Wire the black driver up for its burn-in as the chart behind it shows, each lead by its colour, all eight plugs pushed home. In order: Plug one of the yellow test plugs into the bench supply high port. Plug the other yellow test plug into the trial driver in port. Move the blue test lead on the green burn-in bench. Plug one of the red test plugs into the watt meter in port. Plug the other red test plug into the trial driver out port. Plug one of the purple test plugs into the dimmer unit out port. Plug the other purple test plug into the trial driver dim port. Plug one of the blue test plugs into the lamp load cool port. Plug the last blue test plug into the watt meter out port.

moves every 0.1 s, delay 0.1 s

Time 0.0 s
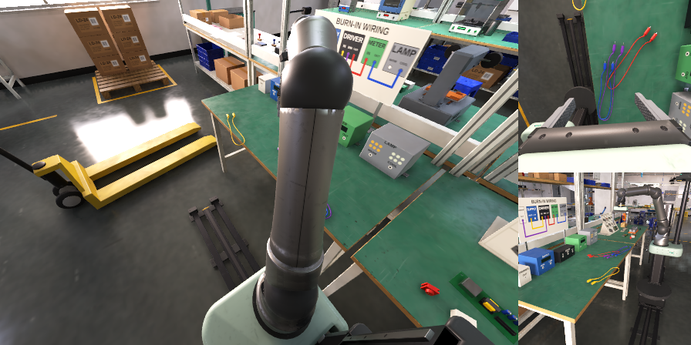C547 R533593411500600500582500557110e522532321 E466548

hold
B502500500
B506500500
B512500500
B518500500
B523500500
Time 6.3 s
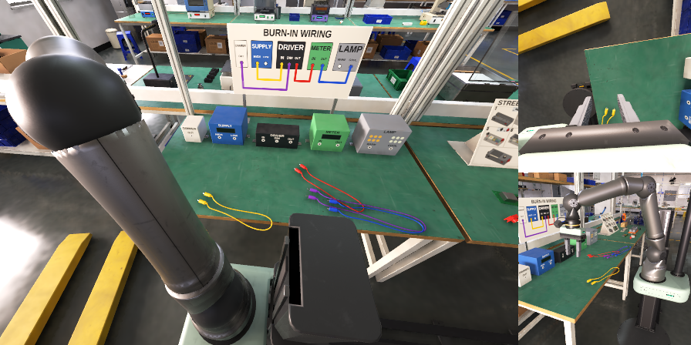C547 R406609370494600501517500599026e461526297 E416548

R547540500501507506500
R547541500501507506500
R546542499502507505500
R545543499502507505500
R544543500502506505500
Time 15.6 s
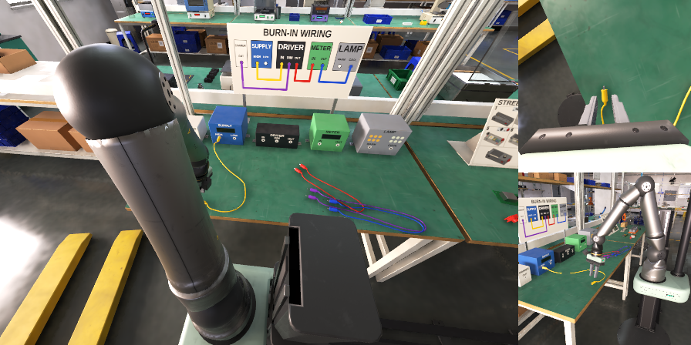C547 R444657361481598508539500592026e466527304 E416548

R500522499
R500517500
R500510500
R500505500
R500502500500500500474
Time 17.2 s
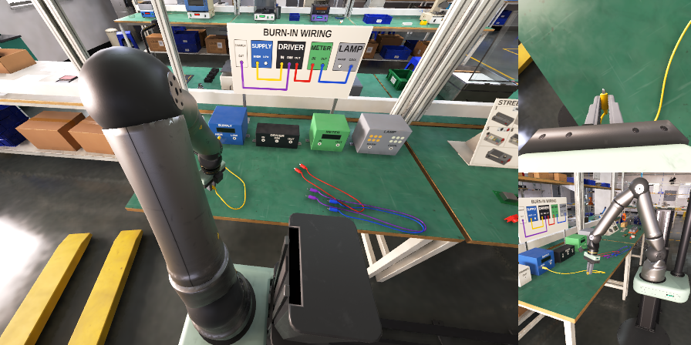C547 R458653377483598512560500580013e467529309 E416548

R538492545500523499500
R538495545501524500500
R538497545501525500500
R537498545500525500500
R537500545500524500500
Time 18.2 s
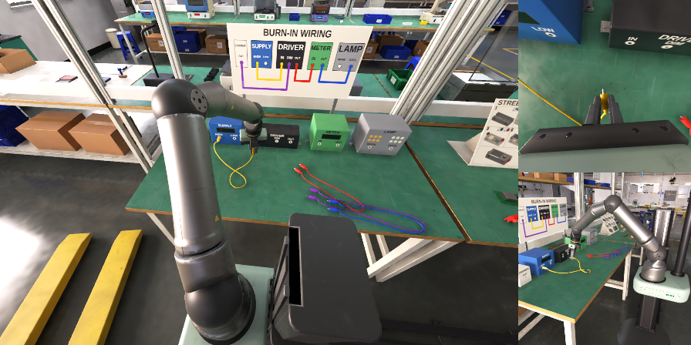C547 R499653428500598520600500503013e465553343 E416548

R522511536500511500500
R513510526501507500500
R505506514501503500500
R501502504
hold
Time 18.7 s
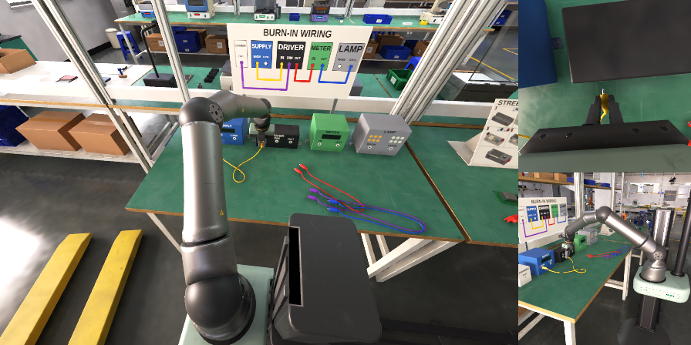C547 R505657440502598521600500490013e468564353 E416548

hold
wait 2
R501500503499500500500
R502500506498500500500
R502500507
R501500508
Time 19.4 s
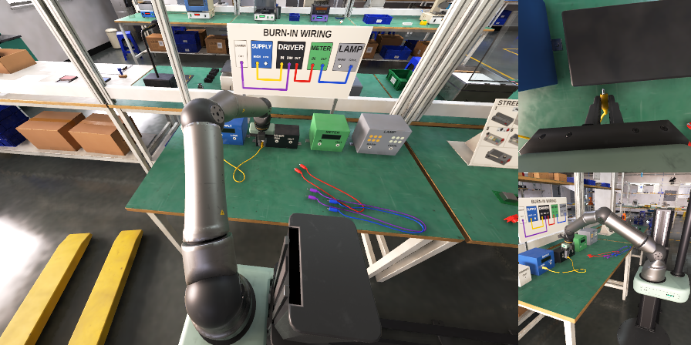C547 R506657442502598519600500491013e469567354 E416548

R501500508
R501500508
R501500508
R501500509
R501500509
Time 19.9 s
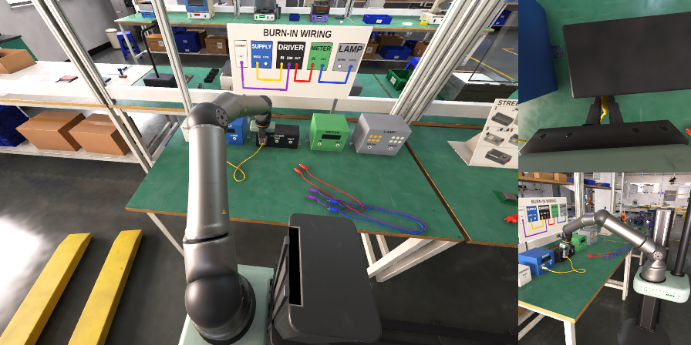C547 R506657445502598518600500491013e471570357 E416548

R501500510
R500500508
hold
R500500506
R500500503
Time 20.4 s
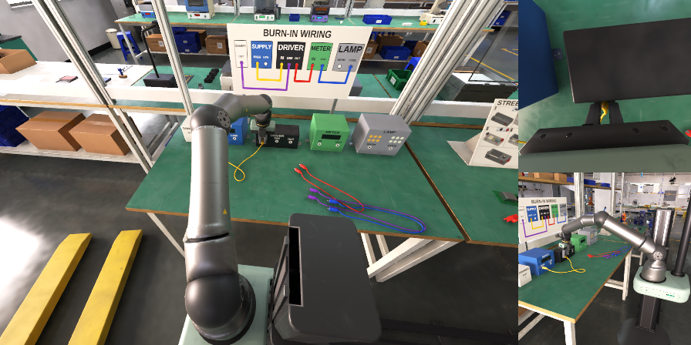C547 R506657447502599517600500490013e471571358 E416548

R500500501
R500500499
hold
hold
R500499499500500500513
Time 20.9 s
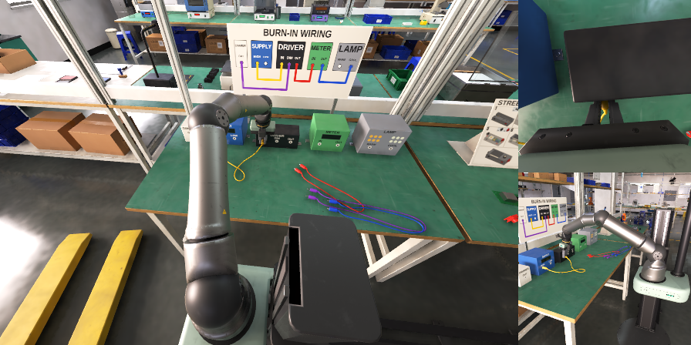C547 R506657446502598519600500491013e471570356 E416548

hold
hold
hold
R499499499
R499492497
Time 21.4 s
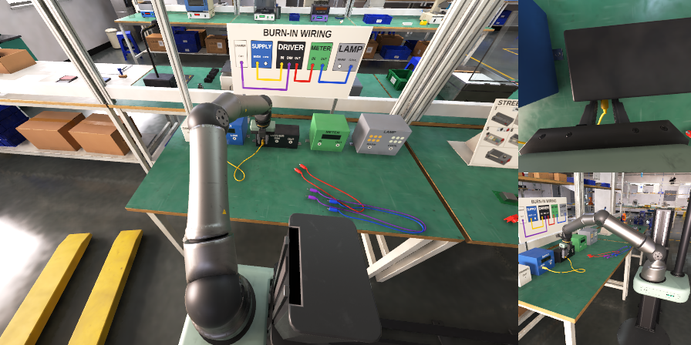C547 R506656446502598519600500491026e471570356 E416548

R502484494
R512482482499496500500
R524484470497491500500
R535488461496486500500
R540494457495481500500
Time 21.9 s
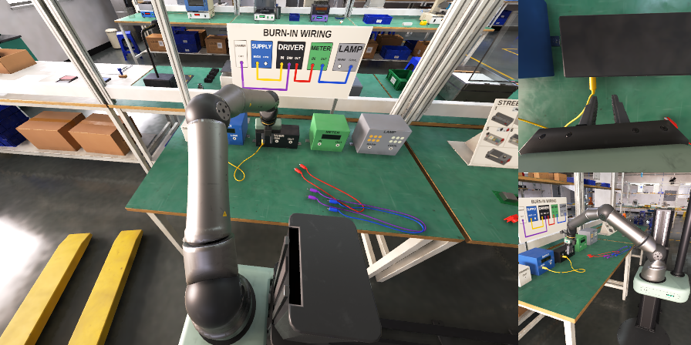C547 R516648433500599516600500504026e476559349 E416548

R543496455494477500500
R544497455494475499500e524487488
R544499455494474498500
R544500456494472497500
R545500456494471496500
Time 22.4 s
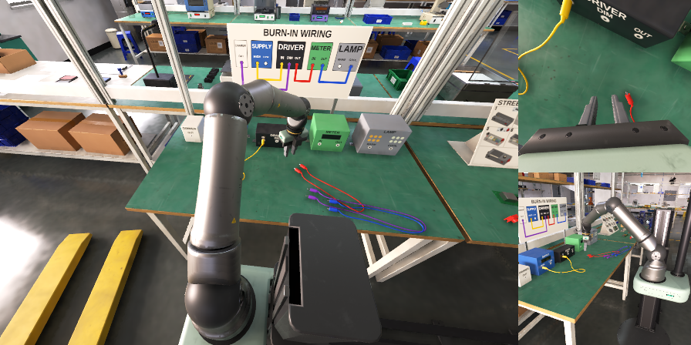C547 R541647409498600505586500550026e490551342 E416548

R545501455494471496500
R546502456494471495500
R547502457495471494500
R546503457496471494500
R546504457497472494500
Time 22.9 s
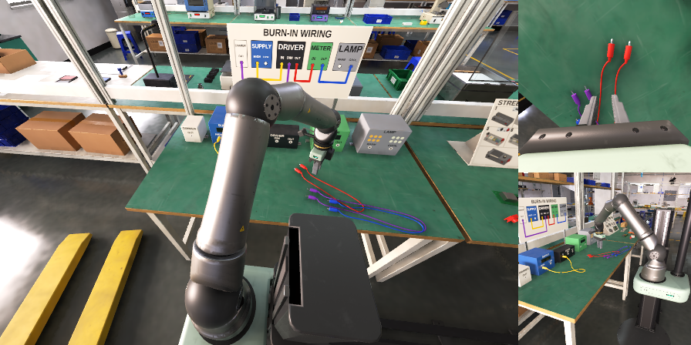C547 R567648384508600496546500589026e502547335 E416548

R546504459498474494500
R546505459498476494500
R545507459499478495500
R543509461499481495500
R534512469500486496500
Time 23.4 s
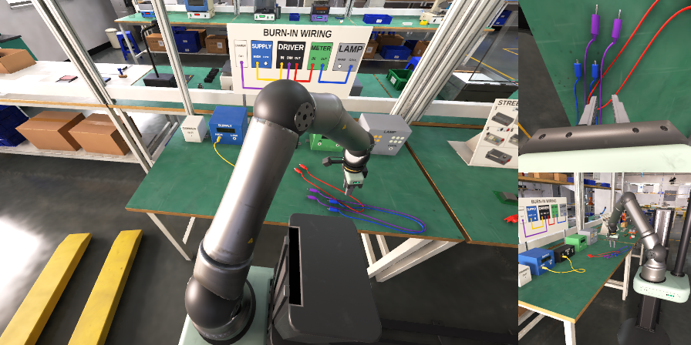C547 R592652361519598499503500600026e515544325 E416548

R522513480500492498500
R512508490500497499500
hold
R500499500
R500499500500500500500
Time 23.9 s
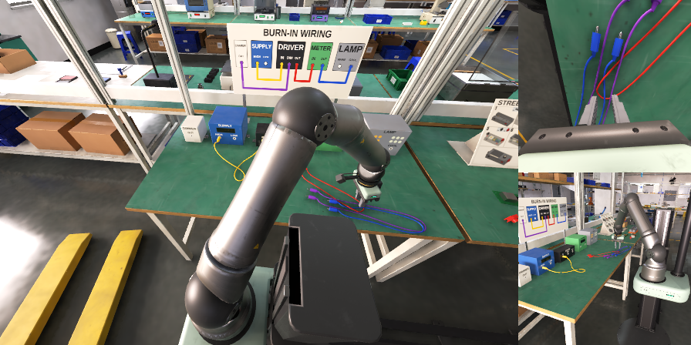C547 R599655356521598501495500600026e520545322 E416548

hold
hold
R503508500500503500483
R507515500500505500500
R506519500500505500500
R503519500500505500500
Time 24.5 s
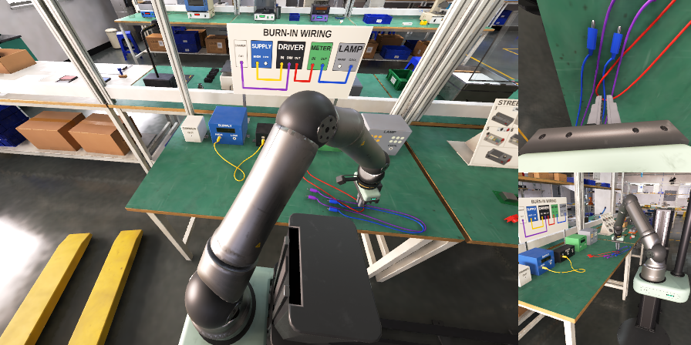C547 R600661356521598500501500600007e523549325 E416548

R502516500
R501511500
R500505500
R500501500500500500493
R500500500
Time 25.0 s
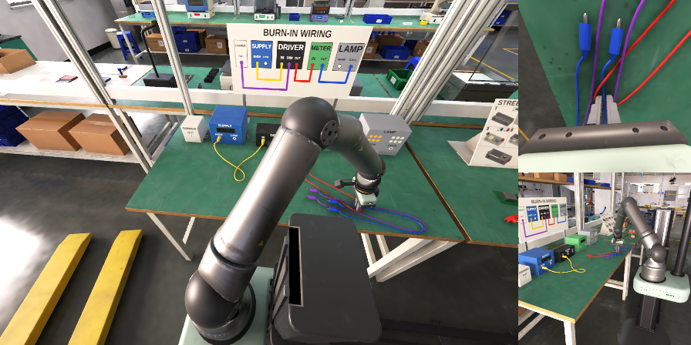C547 R601666356521598499503500600006e525552327 E416548

hold
hold
hold
hold
R500486500e493495499
R501472500500501500500
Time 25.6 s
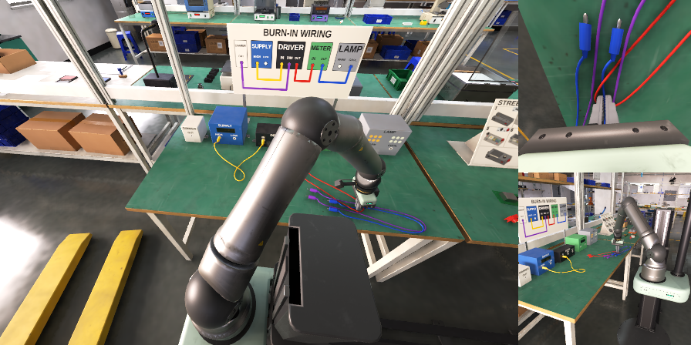C547 R601664356521598499503500600003e523551327 E416548

R502465500500502501500
R504464500500502502500
R504463500500503502500
R506462500500503503500
R507463500500503503500
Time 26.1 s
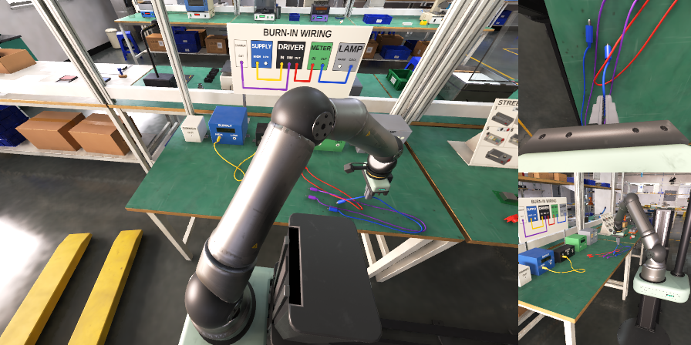C547 R603643356517598499508500600003e520545322 E416548

R507463500500503503500
R505467501500503502500
R505473500500502501500
R502485500500501501500
R501496500
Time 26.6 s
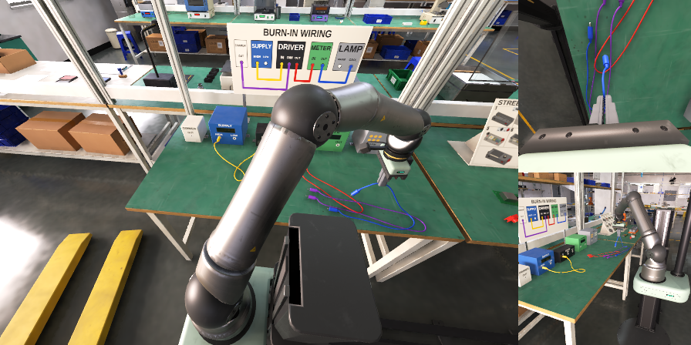C547 R606627356514599498512500599003e520543319 E416548

hold
R500500500
hold
hold
hold
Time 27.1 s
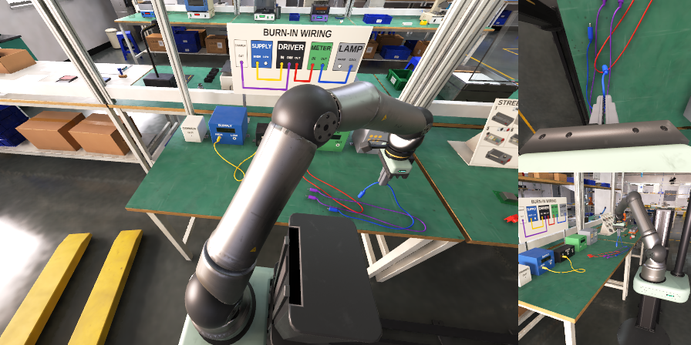C547 R606627356514599498512500599003e520543319 E416548

hold
hold
hold
R508504508500508500500
R517509516501517500500
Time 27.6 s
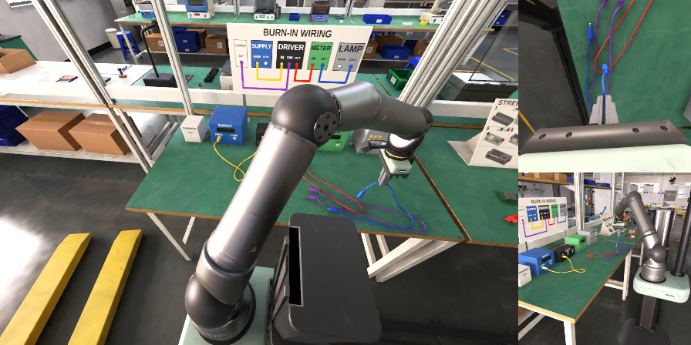C547 R607627358514599497517500598003e521545321 E416548

R520517520500525501500
R520520520500531501500
R518523521501534501500
R516524518501534500500
R515528517501534500500
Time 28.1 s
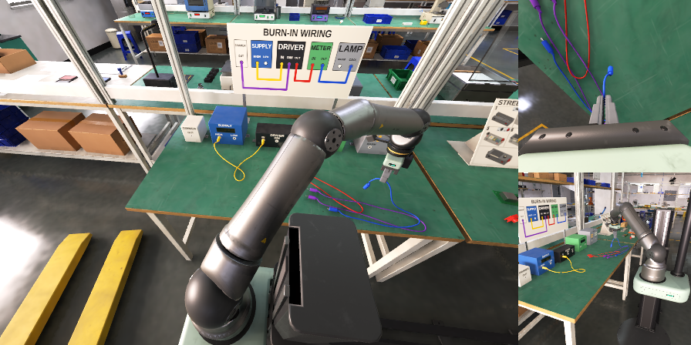C547 R618639369509599491569500572003e533564334 E416548

R514532516501532501500
R514536512501525501500
R513538508501517500500
R510537503501509499500
R508532499
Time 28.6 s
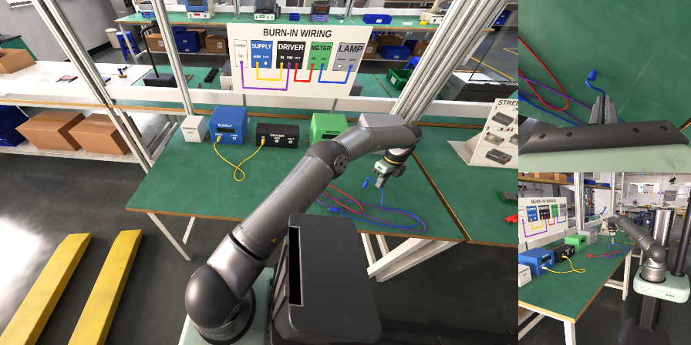C547 R624658374504599490592500538003e544585338 E416548

R505523497
R503516497500500500523
R501508498
hold
hold
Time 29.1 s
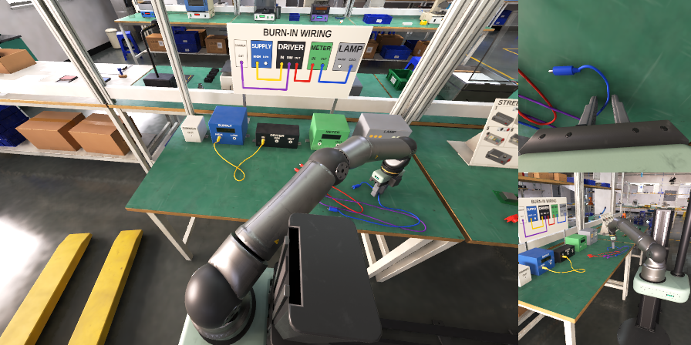C547 R626666373504599490593500538026e545589338 E416548

hold
hold
R492485504501499500500
R481470510502497501500e482474506
R466468519504495502500
R454475526506493503500
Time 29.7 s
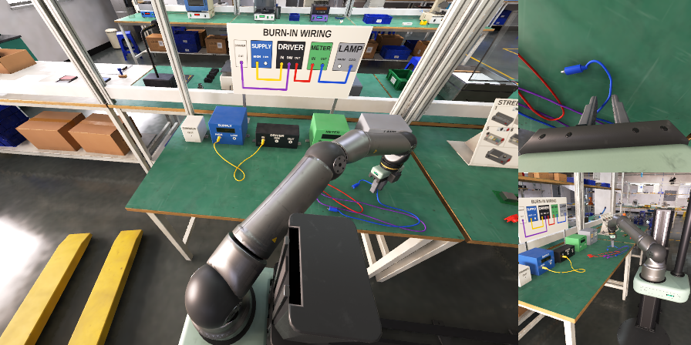C547 R620658376504600493591500541026e538579340 E416548

R447480530507491504500
R445485531507490504500
R444491531507490505500
R443493531507490505500
R443496531507490505500
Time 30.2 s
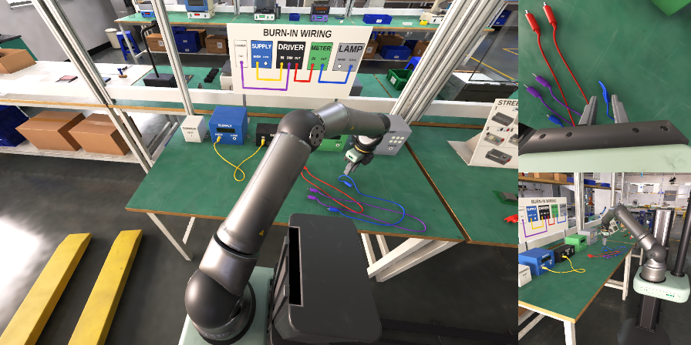C547 R590649393496600506583500556026e520561340 E416548

R442498532507490506500
R443502531506491506500
R447506529505493505500
R458510522504495504500e485499506
R472513515502497502500
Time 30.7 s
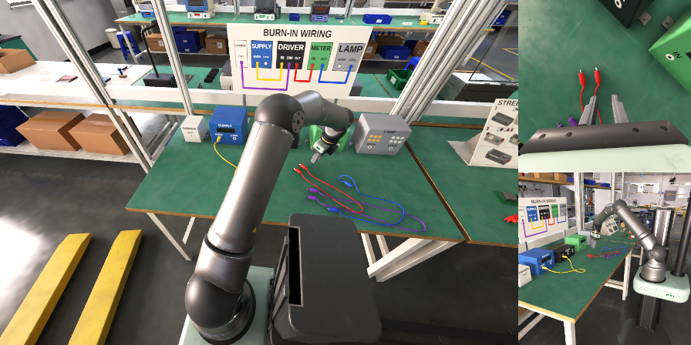C547 R559650409485597516572500569026e510556341 E416548

R486509508501498501500
hold
hold
hold
hold
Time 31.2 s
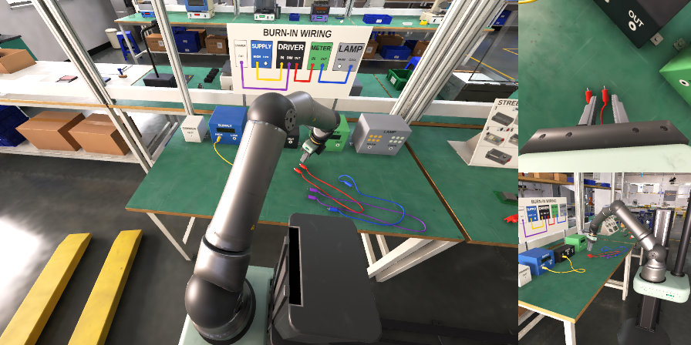C547 R554653412483597517570500571026e509557342 E416548

R500511500
R501521500500501500500
R501524500
R500521500
R500517500
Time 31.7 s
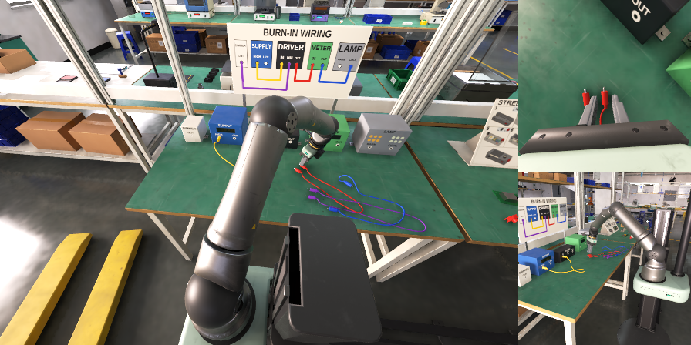C547 R554662412483597517571500570026e511561345 E416548

R501510500
R501504500
R500502500500500500474
hold
hold
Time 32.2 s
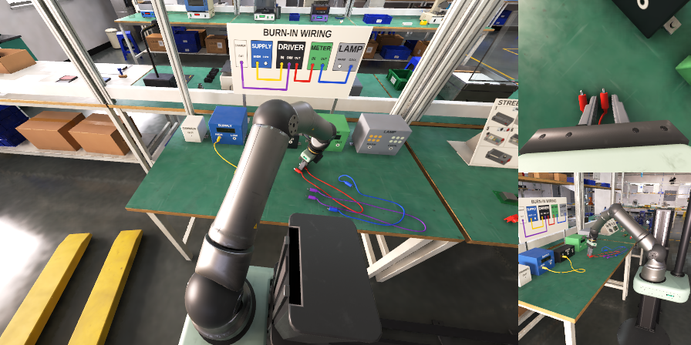C547 R554666412483597517571500570013e511562345 E416548

hold
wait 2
R502486502500504500500
R506472504500509500500
R515469510500518500500
R523474516500528500500
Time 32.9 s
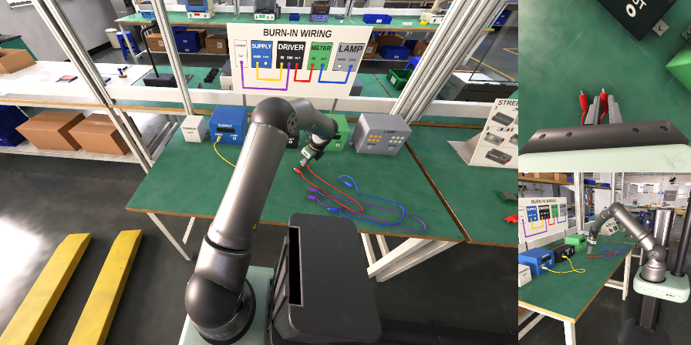C547 R556658414485597519578500562013e510560344 E416548

R527483519500531500500
R529492521500532500500
R530502525500532500500
R528508527500530500500
R522511524501522499500
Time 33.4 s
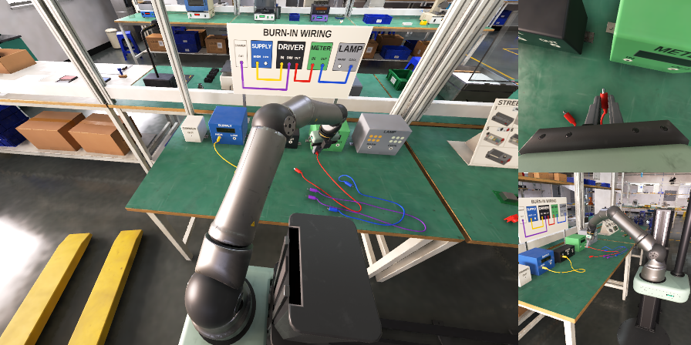C547 R571653426498597523600501507013e512572352 E416548

R513512520501512499500
R506507511501505500500
hold
R500499500
hold
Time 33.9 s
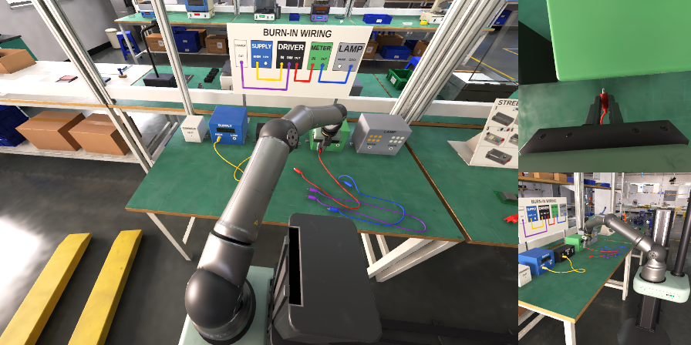C547 R577656433502597525600500491013e515579354 E416548

hold
hold
R500500505
R500500509
R501501509
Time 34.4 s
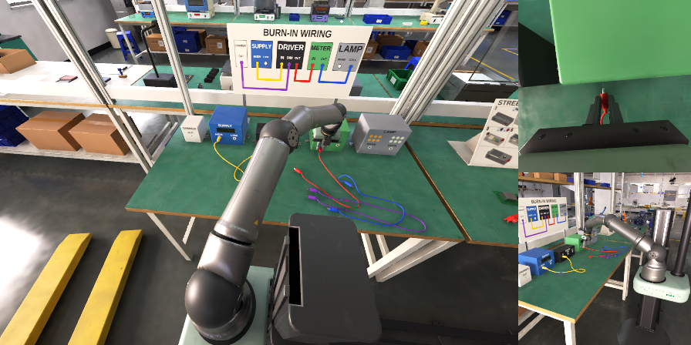C547 R576656435502597524600500491013e515581355 E416548

R501500508
R501500508
R501500508
R500500508
R500500509
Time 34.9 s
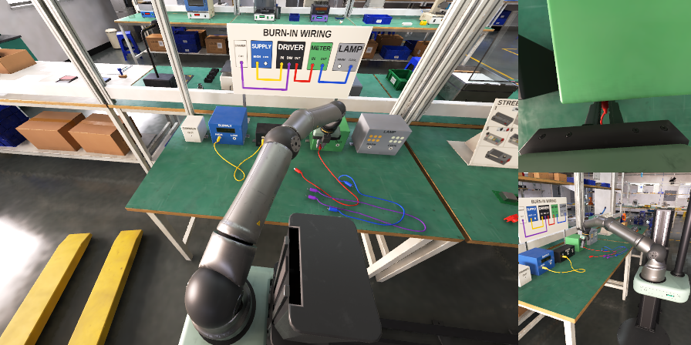C547 R577656438502597523600500491013e518587356 E416548

R500500510
R500500511
R500500509
hold
R500500507502500499500
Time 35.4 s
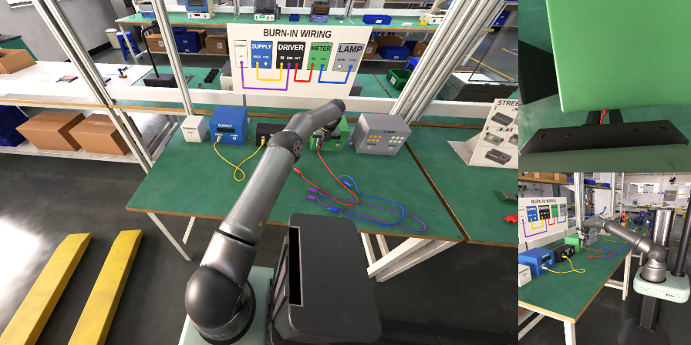C547 R577656440502597522600501491013e520590357 E416548

R500500504
R499500502
R499500500
hold
hold
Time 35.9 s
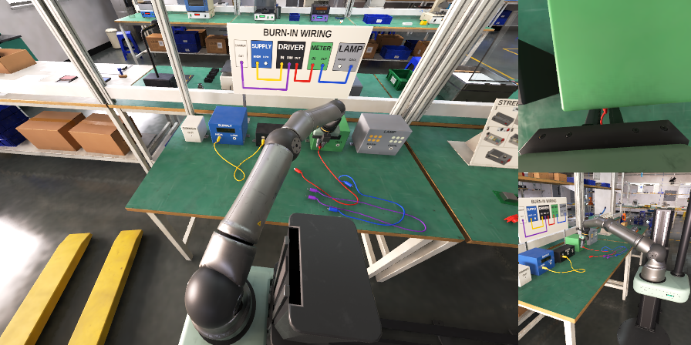C547 R577656439503597524600500490013e518587356 E416548

R499500500500500500513
hold
hold
hold
R500499499
R500491497
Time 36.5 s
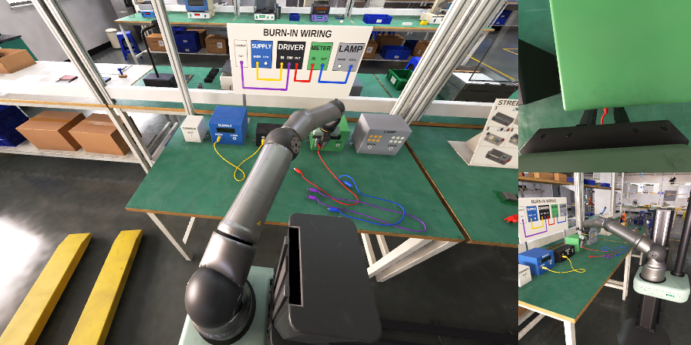C547 R577656439503597524600500490026e518587356 E416548

R499483494500499500500
R491479485500494500500
R482480476499488500500
R473485469499479500500e477456486
R467493465498471500500
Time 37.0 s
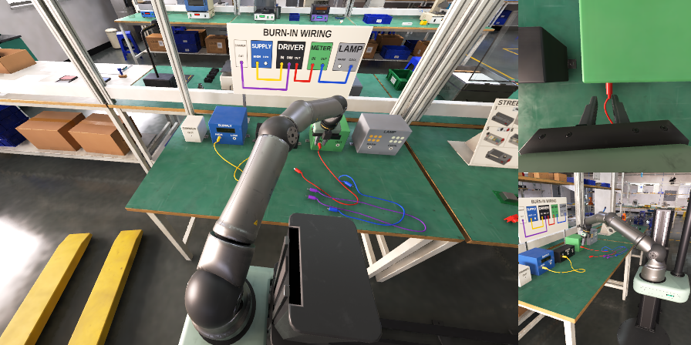C547 R571647431499597524600499504026e510569351 E416548

R466498464498468500500
R467502465498467500500
R466507465498468500500
R467511467499471500500
R475515475499479500500
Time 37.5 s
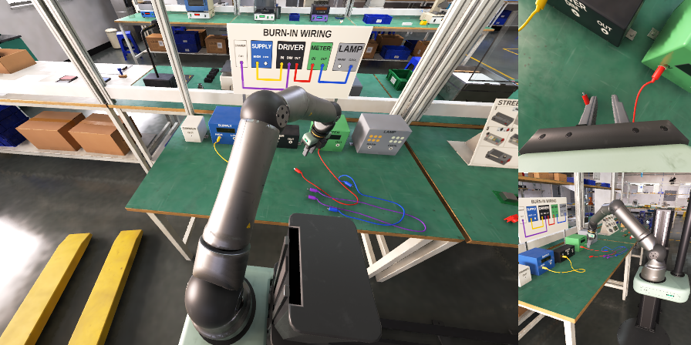C547 R553648411487598518580500560026e504552340 E416548

R485516484499488500500
R493511493
hold
hold
hold
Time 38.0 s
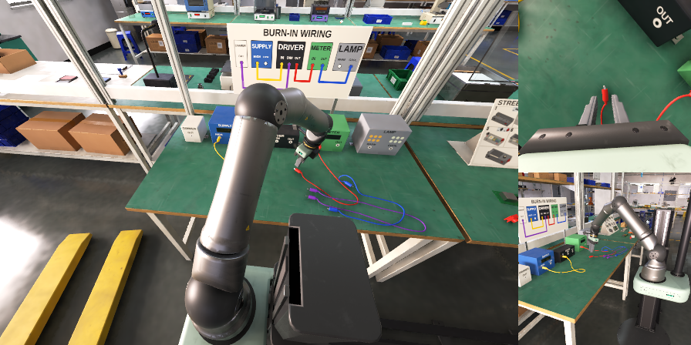C547 R547654405485598515569500572026e503551339 E416548

hold
R500510500
R500521500
R500524500
R500521499
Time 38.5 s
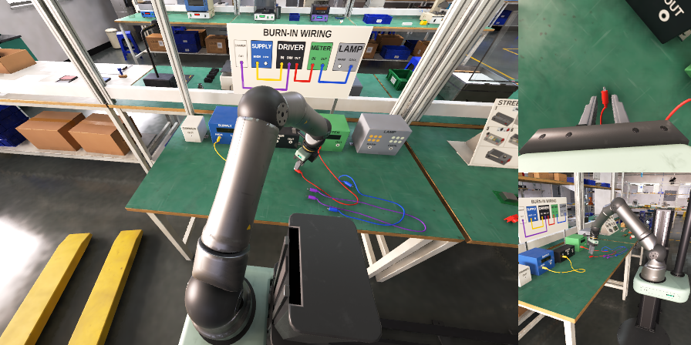C547 R547661405485598514569500572026e505554341 E416548

R500516500
R500511500
R501505500
R501501500500500499474
R500500500
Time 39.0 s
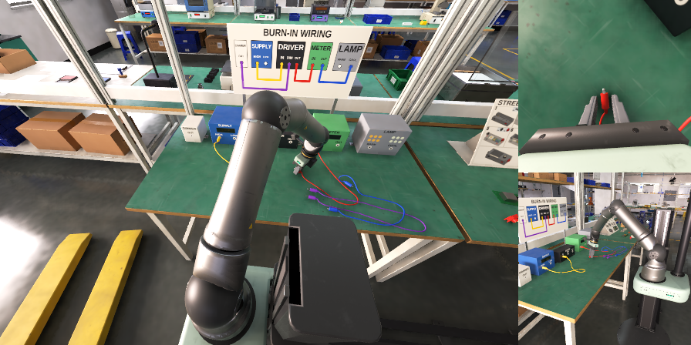C547 R547666405485598515569500572017e506556343 E416548

hold
hold
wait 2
R499485503500504500500
R498471508500510500500
R495468518500519500500
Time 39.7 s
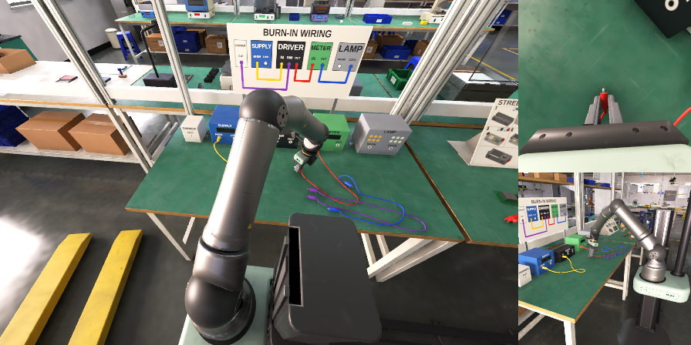C547 R547659407487598516574499567012e503553341 E416548

R492474528500528500500
R490483534500532500500
R491493537500533500500
R493502540500532500500
R493508540501530500500
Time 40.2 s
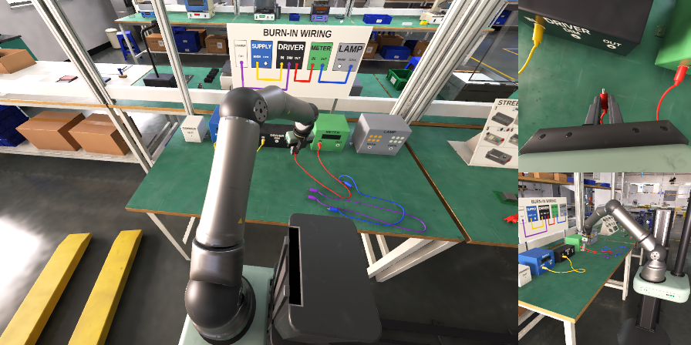C547 R542652426497598520599500514012e492559349 E416548

R496512533501522500500
R498512524501513500500
R500507513500506500500
R500502504500502500500
hold
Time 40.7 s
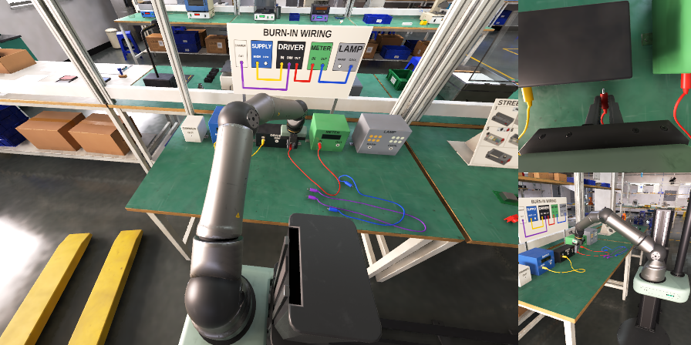C547 R540656437502598520600500490012e490568355 E416548

hold
hold
R501500504
R502500507
R502501508
R501499508
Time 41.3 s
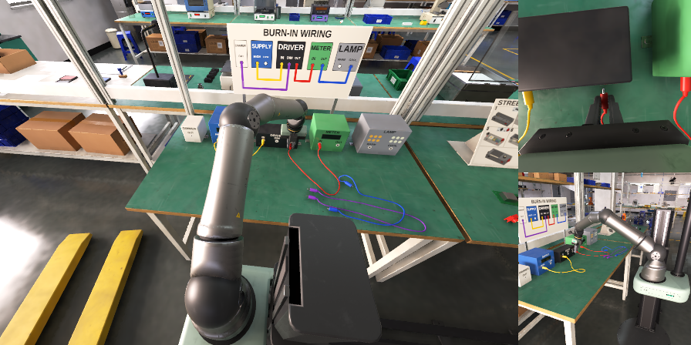C547 R541657438502598520600500490012e491571356 E416548

R501500508
R501500507
R502500508
R502500510
R502500510
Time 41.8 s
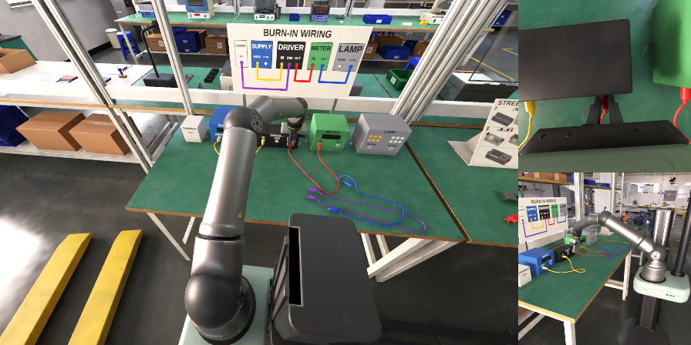C547 R541656442502598519600500491012e493574359 E416548

R502500510
R502500509
hold
R502500507
R501500504
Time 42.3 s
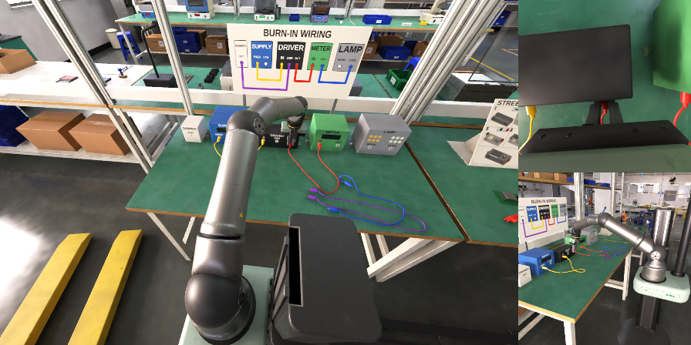C547 R541656443501598518600501491012e493576359 E416548

R501500502
R501500500
hold
hold
R501500500500500500513
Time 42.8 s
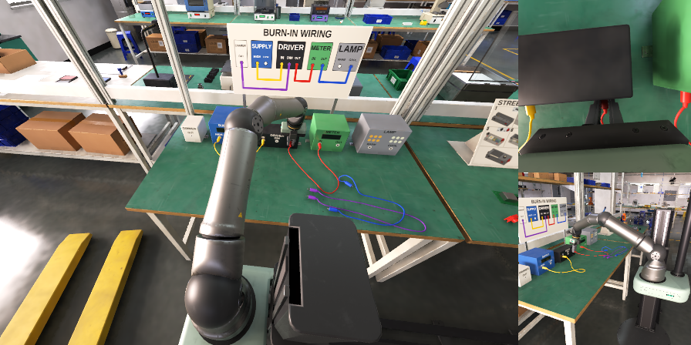C547 R541657443502598520600500491012e492574358 E416548

hold
hold
hold
R499498500
R499491498e495495498
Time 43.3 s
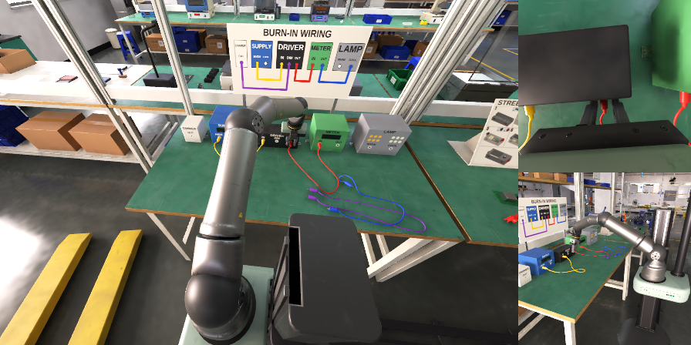C547 R541657443502598520600500491025e492574358 E416548

R500484493e494489495
R502481480501495500500
R506482467501489500500
R508486456502482500500
R509492449502475500500
